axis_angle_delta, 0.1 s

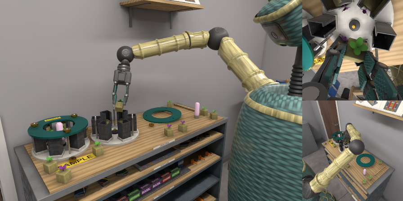R 747 -18 1073, -9 34 -94, -81 -58 -12, 35. Base. Camera 46 690 1362, 56 -78 -28, -81 -59 0

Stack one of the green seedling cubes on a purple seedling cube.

position: 0.3 3.5 -0.2; rotation: 0.80 0.39 -0.46 13.1; gripper: 3.1
base: 0.0 0.0 0.0
